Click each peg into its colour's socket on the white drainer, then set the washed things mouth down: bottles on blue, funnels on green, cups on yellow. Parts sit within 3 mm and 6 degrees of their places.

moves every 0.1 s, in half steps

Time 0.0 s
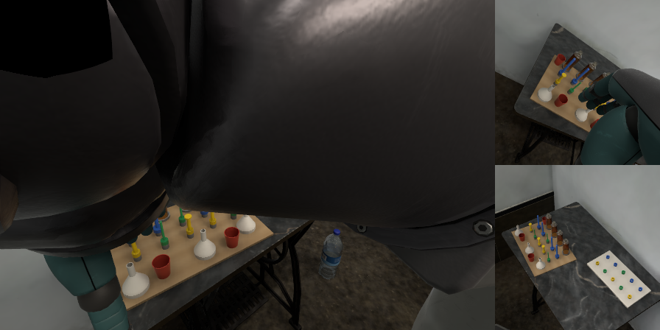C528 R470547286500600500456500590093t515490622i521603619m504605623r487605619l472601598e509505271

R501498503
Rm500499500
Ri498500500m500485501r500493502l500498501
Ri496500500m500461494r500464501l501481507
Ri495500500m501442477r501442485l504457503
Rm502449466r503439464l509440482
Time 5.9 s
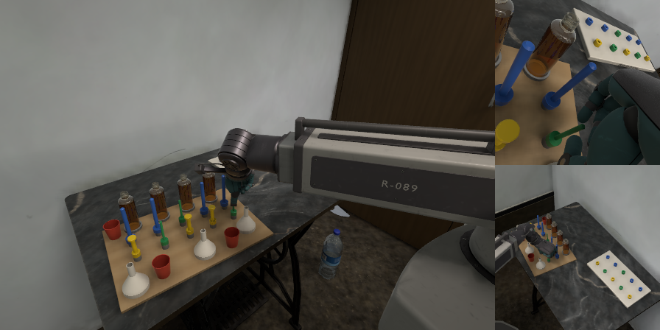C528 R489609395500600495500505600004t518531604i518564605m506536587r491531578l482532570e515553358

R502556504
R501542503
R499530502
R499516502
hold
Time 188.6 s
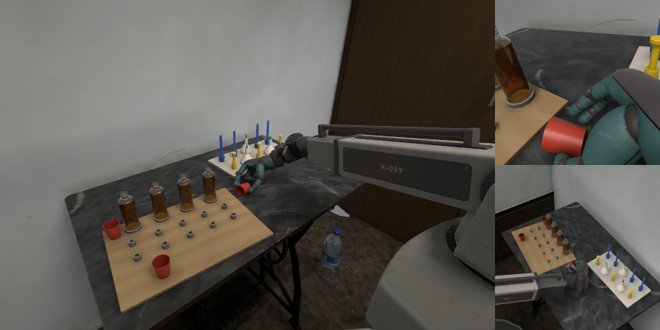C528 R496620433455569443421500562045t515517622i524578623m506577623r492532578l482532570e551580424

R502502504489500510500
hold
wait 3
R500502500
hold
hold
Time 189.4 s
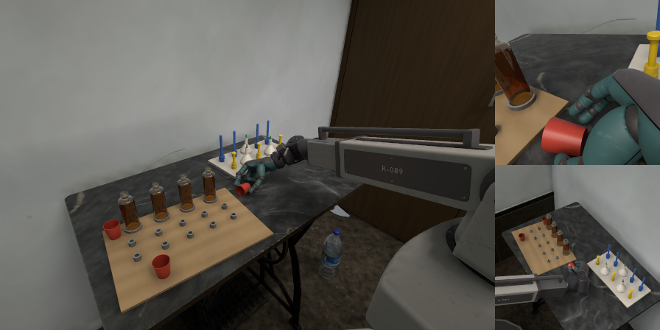C528 R496620433454566441421500562045t515517622i524578623m506577623r492532578l482532570e552582425

hold
R504500498
R505498496497498501500t500501500i500498500m500499500
R504498498t500505500i500495500m500496500
R503500499500500500500i500495500
Rt500504500i500494500m500496500
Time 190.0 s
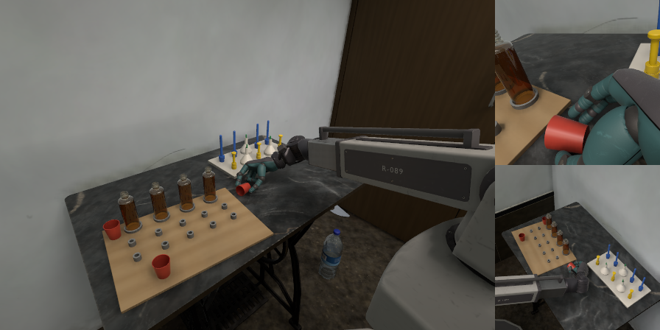C528 R497620432454565440421500561038t515521622i524574623m506574623r492532578l482532570e553582425

Rt500504500i500494500m500496500
R499500502t500504500i500494500m500496500
Rt500504500i500494500m500496500
Rt500499500i500499500m500496500
Rm500496500
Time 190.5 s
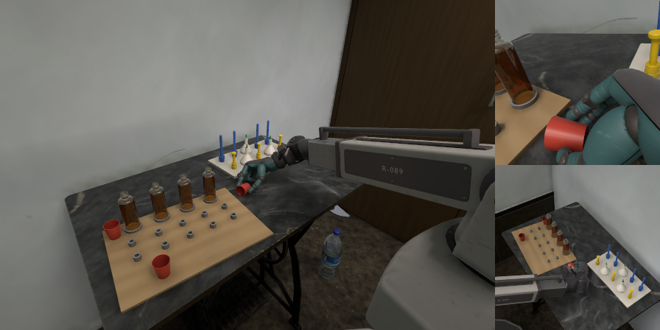C528 R497620432454565440421500561031t515523622i524568624m506568623r492532578l482532570e553582425

Rm500496500
Rt500502499i499498499m500501500
Rt501508498i499495499m500499499r500499498l500500499
Rr500499496l501499497
Rt500506499l501499496
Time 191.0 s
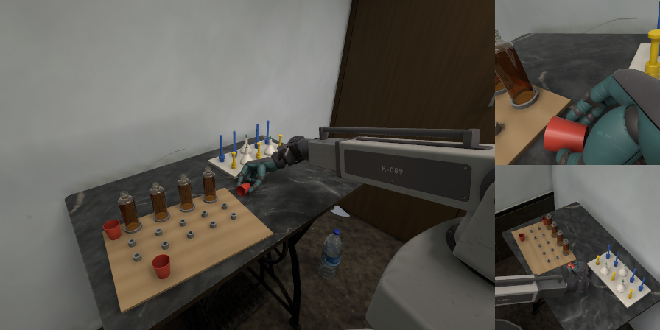C528 R497620432454565440421500561029t515523622i524567623m506567622r492531577l482532569e553582425

Rr500499496l501499496
Rr500499496
Rr500499496l501500498
R502496501
R502476504
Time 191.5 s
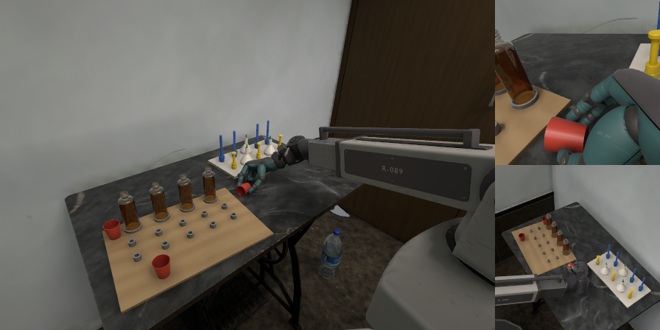C528 R497620432454565440421500561029t514523622i524567623m506567622r492530572l483531564e553582425

R504456508502500497500
R512450525509502489500
R520452542518506480500
R524460554521506475500
R526468558523506472500
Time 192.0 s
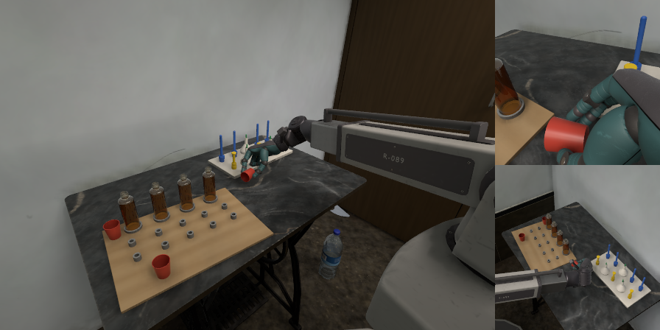C528 R501608440461577449423503564029t514523622i524567623m506567622r492530572l483531564e553566427

R527474561525508473500
R527476561525508473500
R528476559526506472500
R527474561526506472500
R525476560526506472500
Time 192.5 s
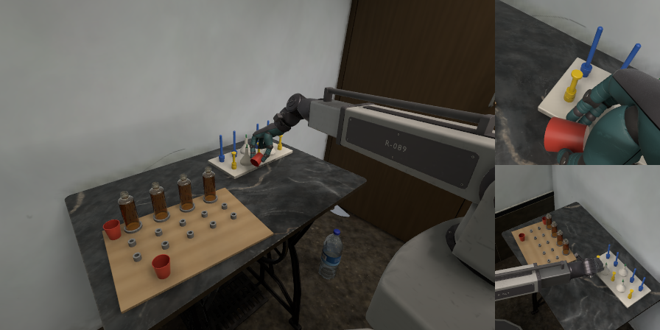C528 R509602457481594471429507570029t514523622i524567623m506567622r492530572l483531564e551552431

R525476560524506470500
R526476558524506470500t502505500r500500498
R528478559526508472500
R527478561526508472500
R525478560526506472500
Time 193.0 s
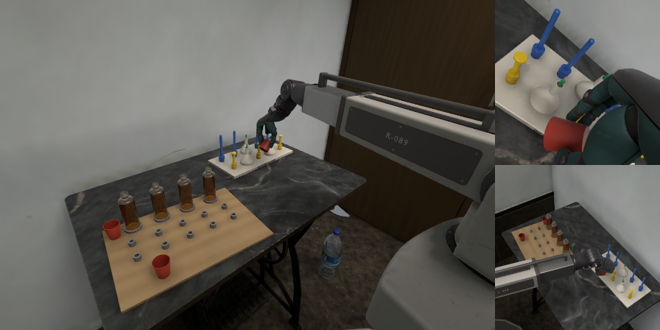C528 R518596474506600493436509576029t515523623i524567623m506567622r492530571l483531564e546543435

R525478560526506472500
R526480558526506472500
R526480558526506472500
R525482560526506472500
R525486560524506470500
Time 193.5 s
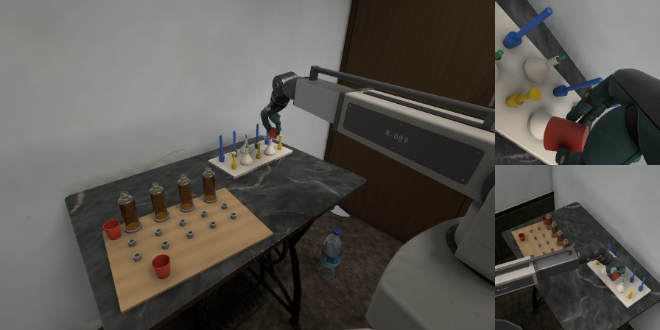C528 R526589490532594515442506581029t515523623i524567623m506567622r492530571l483531564e540540440

R525492560526506472500
R525500560526506472500t500506498
R525506560526506472500
R524512554522506474500
R520518546519506479500
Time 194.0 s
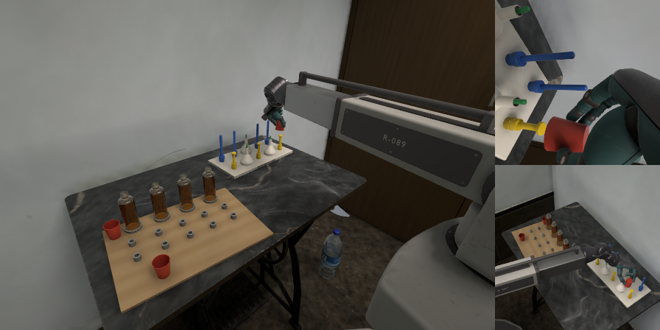C528 R534588507555577531448502586029t515523622i524567623m506567622r492530571l483531564e534546446

R512532529513504484500
R506538516508502491500
R503528507
hold
hold
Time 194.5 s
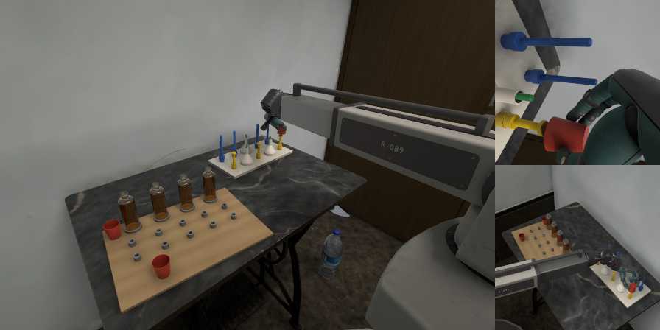C528 R536594511561571535450500587029t515523622i524567623m506567622r492530571l483531564e532554448

hold
R498508499503498502500
R497516498508498505500
R497522498507500504500
R499524502
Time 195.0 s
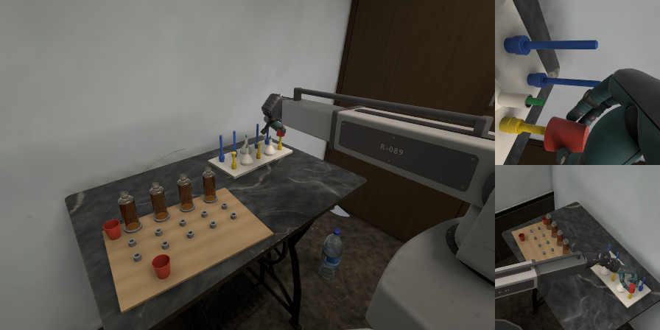C528 R535597511559571538450495586029t515523622i524567623m506567622r492530571l483531564e533558446

R501530503
R501534503
R501530503
R502524501
R502514501
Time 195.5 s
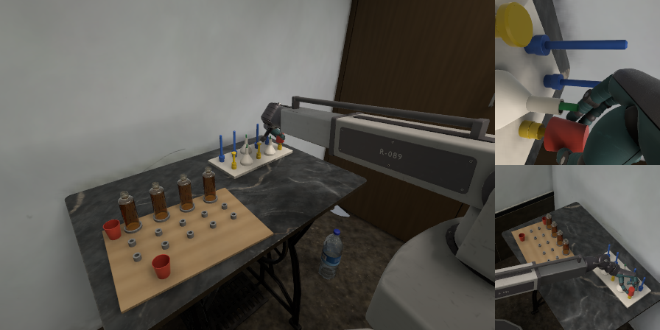C528 R535605511559571538450495586029t515523622i524567623m506567622r492530571l483531564e533564447

hold
R500500500
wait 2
R500500500502500501500
R500502500503500502500
R500504500
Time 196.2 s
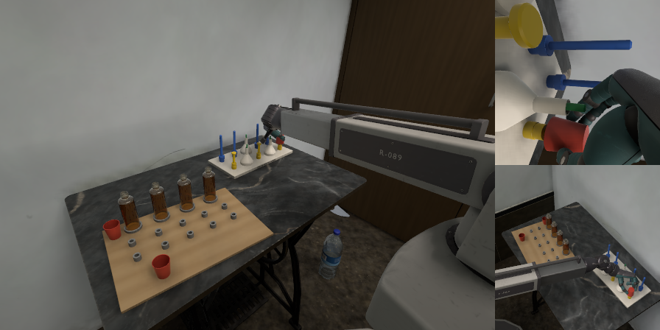C528 R535606511559571539450494586029t515523622i524567623m506567622r492530571l483531564e533565446

R502504501t500504500m500499500
Rt500501500i500499500r500500499
Rt500499500i500501500m500501500r500500499
Rr499500500
Ri500501500m500501500r499500500
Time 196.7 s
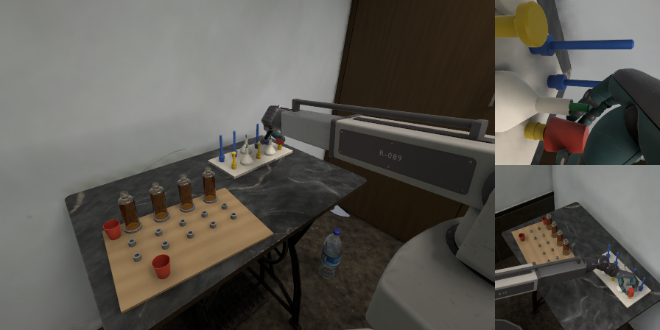C528 R535606511559571539450493586032t514522622i524568623m507568622r492530571l483531564e533566446

Rt500499500i500501500m500502500r500500499
Rt500497500i500503500m500503500r500500499
Rt500494500i500509500m500508500r500500502l500500502
Rt501493500i500511500m500510500r500501503l500500504
Rt501495500i500508500l500500504
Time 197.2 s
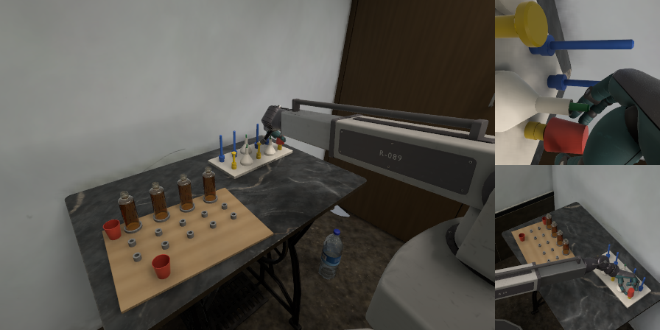C528 R535606511559571539450493586045t514517622i524576623m507576623r492530574l482531565e533566446

Rt501498500r500501503l500500504
Rr499501503l500501502
Rl500501502
Rl500501502
Rl500501502
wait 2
R499488502
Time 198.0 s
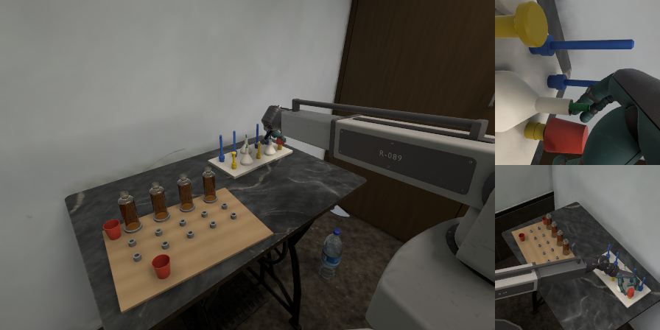C528 R535606511559571539450493586050t515514622i524580623m507580623r491532578l482532570e533566446

R497474498
R491448485498498503500
R483432467492496504500
R469442441485492509500
R457466419478490515500
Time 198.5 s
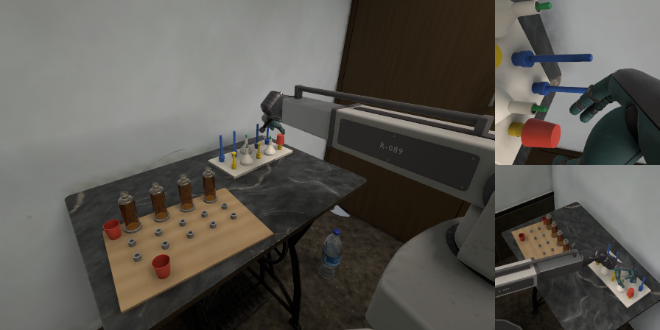C528 R530594503554575537447496585050t515515622i524580623m507580623r491532578l482532570e532553440

R455482408477488516500
R453488407477488516500
R452492406475488517500
R450492405475488517500
R451494408475488517500
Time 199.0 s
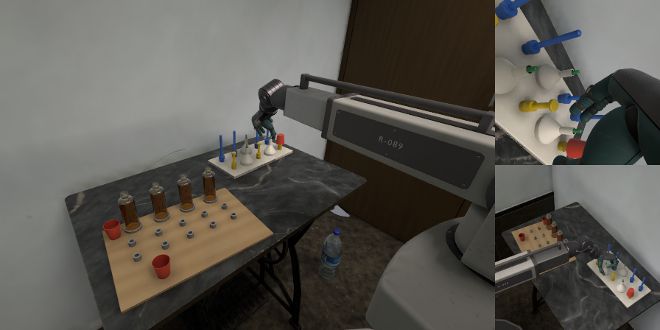C528 R517590478539589525438505578050t515515622i524580623m507580623r491532578l482532570e531543424

R452494409475488517500
R452496406473488518500
R452496406473488518500
R451494408475488517500
R452494409475488517500
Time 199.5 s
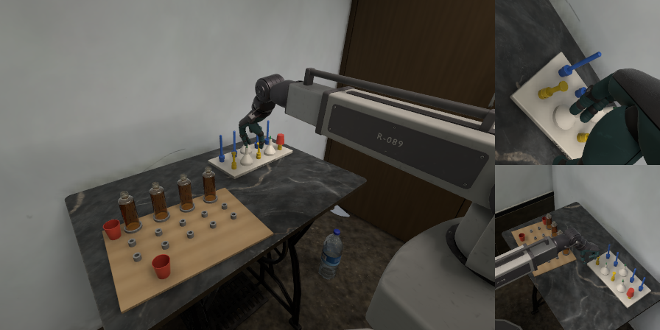C528 R503589452522597508428511569050t515515622i524580623m507580623r491532578l482532570e529537411

R452496409475488517500
R452496409475488517500
R451494408475488517500
R451494408473488518500
R451496408473488518500
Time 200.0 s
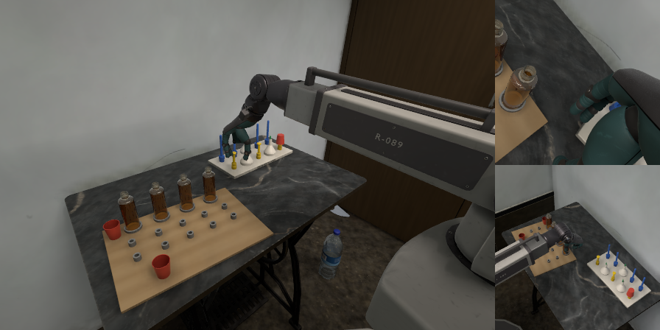C528 R489587426507599489419513557050t515515622i524580623m507580623r491532578l482532570e526536400

R452498409475488517500
R451508410475488517500
R451518410475488517500
R453528412475488517500
R452534413476488518500
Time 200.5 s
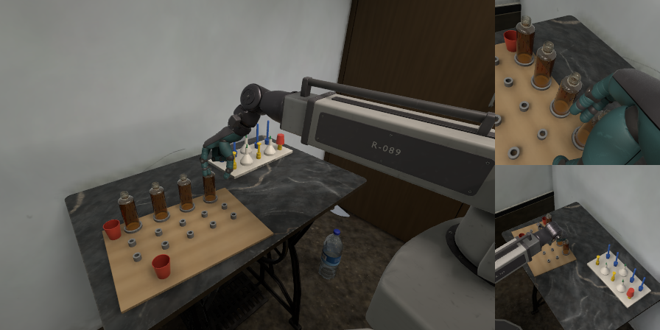C528 R475590400495594467411511545050t515515622i524580623m507580623r491532578l482532570e522541390

R453538414476490518500
R453540414475490517500
R453540414476488515500
R453540414477488516500
R454538417477490516500
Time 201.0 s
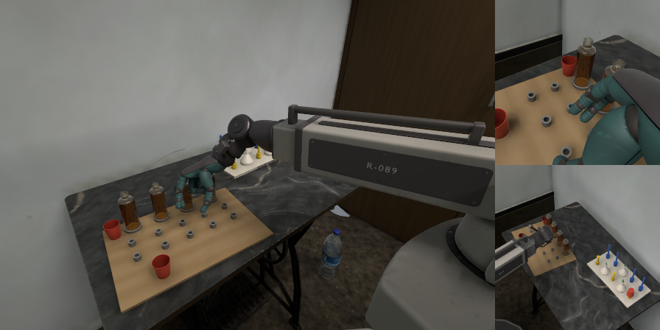C528 R462599375487584448406505533050t515515622i524580623m507580623r491532578l482532570e516555380

R456536421478490515500
R464532435482492512500
R471524452486494510500
R484514473489496505500
hold
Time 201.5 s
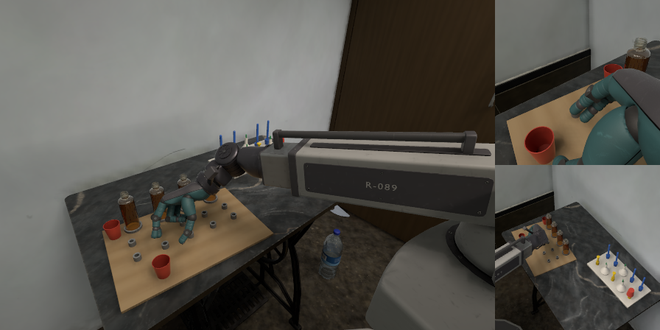C528 R453606359483575436403500526050t515515622i524580623m507580623r491532578l482532570e510566374

hold
hold
hold
R495516478
R492532454
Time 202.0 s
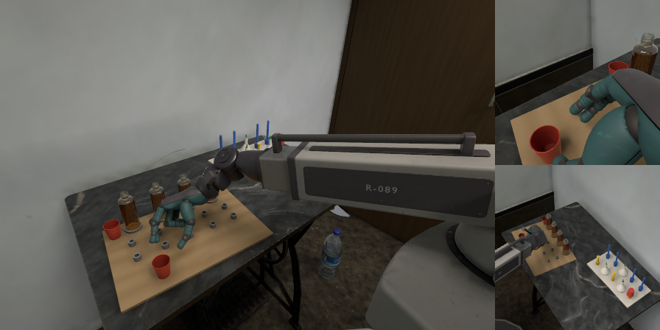C528 R452608355483574435403500526050t515515622i524580623m507580623r491532578l482532570e509567372

R492536454
R495534468
R496530481
R497526486
R499514494
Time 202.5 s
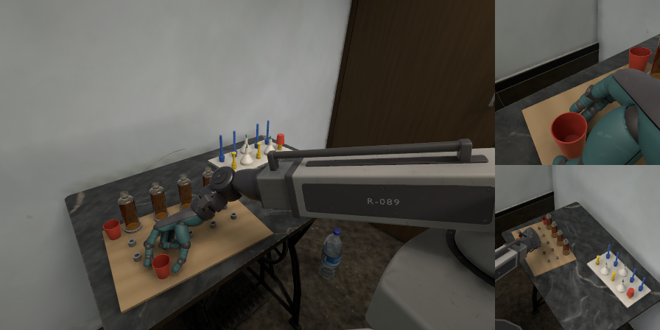C528 R450617348483574435403500526050t515515622i524580623m507580623r491532578l482532570e508574365

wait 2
Rt500502500i500499500m500499500
Rt500505500i500496500m500496500
hold
Ri500496500m500496500
Ri500494500m500496501
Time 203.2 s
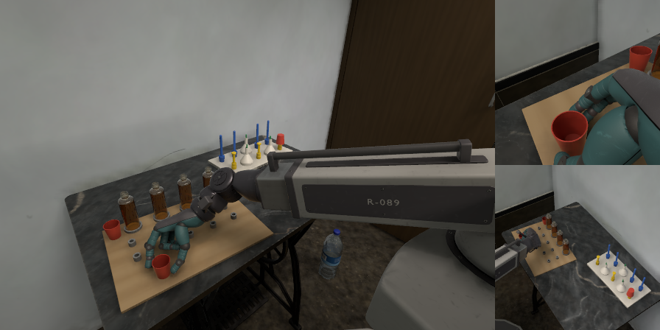C528 R451617348483574435403500526042t515519622i524576623m507576622r491532578l482532570e508574365

Ri500494500m500496500
Rt500503500i500494500m500495500
Rt500504500i500494500m500495500
Rt500505500i500494500m500495500
Rt499502500i500496500m500495500
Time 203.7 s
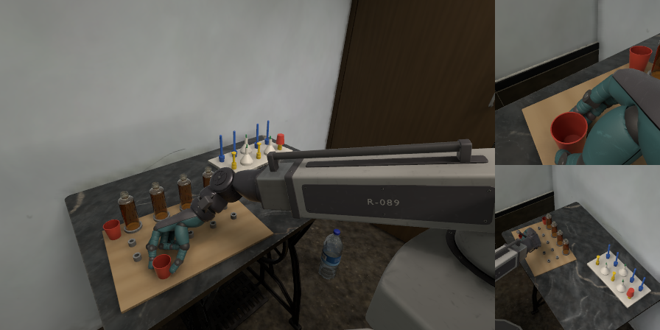C528 R451617348483574435403500526032t515521622i524568623m506568623r491532578l482532570e508574365

Rt499500500i500499500m500495500
Rm500495500
Rt500505499i499495499m500499500
Rt500509498i499493499r500499497l501500498
Rm500500499r500499496l501499497
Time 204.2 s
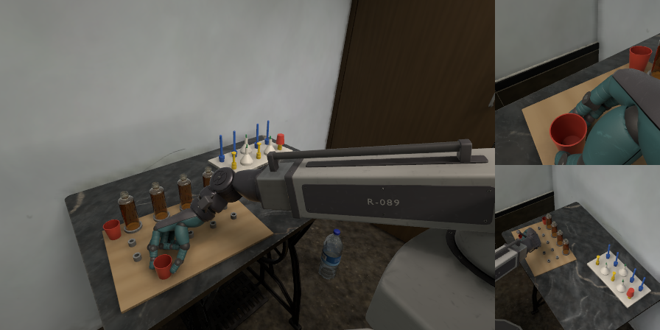C528 R451617348483574435403501526030t515520622i524566623m507565623r491532578l482532570e508574365

Ri500496500m500499499l501499496
Rt501507499m500498499r500499496l501499497
Rr500499496l501500497
hold
R499496502r500499496
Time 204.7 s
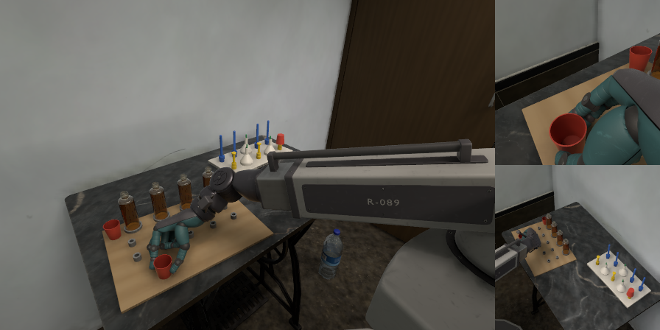C528 R451617348483574435403501526030t515521622i524565623m507565623r491530572l482531564e508574365

R500478500504500501500
R500460500508500498500
R498464496519500496500
R496482492528498494500
R494492491533498493500
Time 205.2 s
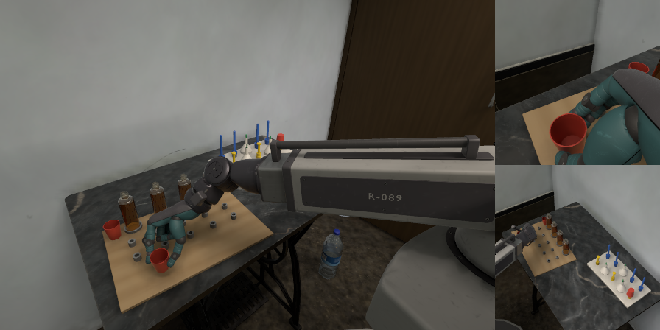C528 R450610347486584448403500525030t515521622i524565623m507565623r491530571l482531563e507566360

R494496491536500493500
R494496491539500492500
R494498491537498491500
R494498491537498491500
R495500489537498491500
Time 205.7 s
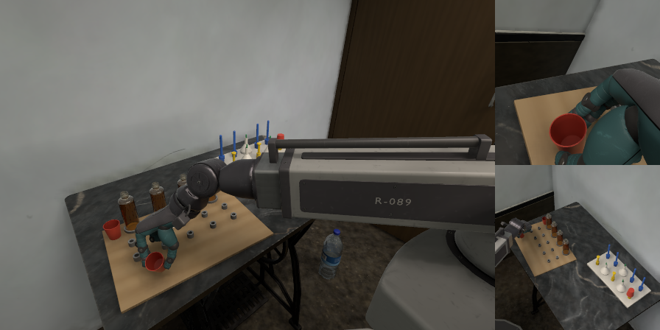C528 R448610345494598481403499524030t515521622i524565623m507565623r491530571l482531563e503559347

R495500489537498491500
R492500490539500492500
R492500490538500494500
R495502489536498493500
R495502489537498491500
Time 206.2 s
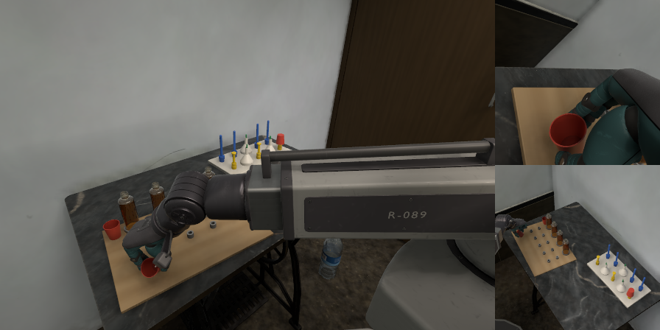C528 R447611343502599515403499522030t515521622i524565623m507565623r491530571l482531563e499557331

R494502491537498491500
R494502491537498491500
R494504491537500491500
R494504491537500491500
R494504491536498493500
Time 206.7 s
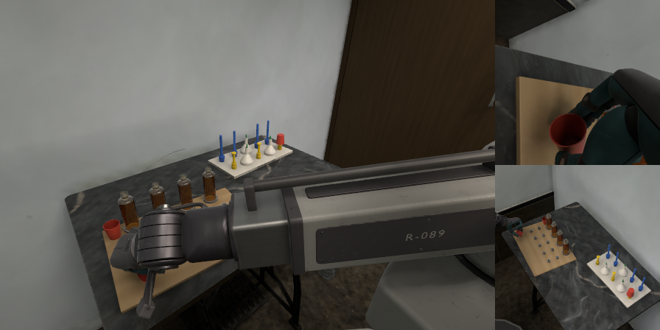C528 R445612341510587548402500521030t515521622i524565623m507565623r491530571l482531563e494561317

R496504492533498493500
R497506493528500494500
R498514496519500496500
R498524499512498496500
R500526500507500497500
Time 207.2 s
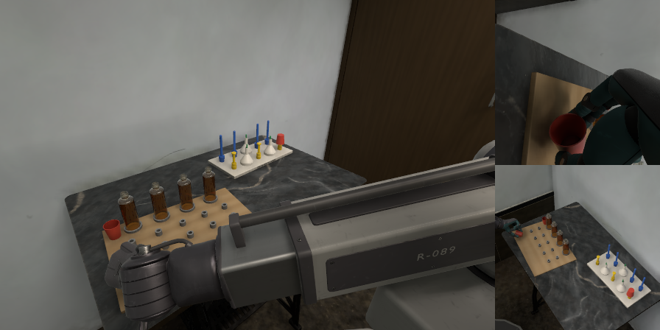C528 R444615340513575564402500520030t515521622i524565623m507565623r491530571l482531563e491568308

R499522502t502506499m500499500r500500499
R501514503t501502500i500499500m500499500
R501504503500500500500t500499500i500501500m500501500r499500500l499500500
Rr499500500l499500500
Rt500499500i500501500m500502500r500500499l501500500
Ri500501500r501500500l501500500
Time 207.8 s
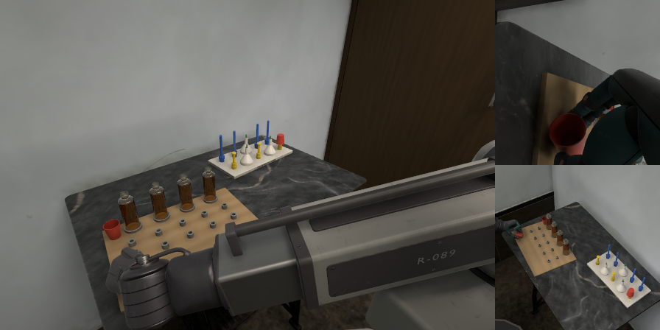C528 R444618340513575565402500520033t515519623i524567623m507566623r491530571l482531563e490571307

Rt500497500i500503500m500503500
Rt500495500i500508500m500509500r500500502l500500502
Rt500495499i499511499m500510500r500501503l500500504
Rt500498499i499508499l500501506
Rt500501499r500501503l500501505
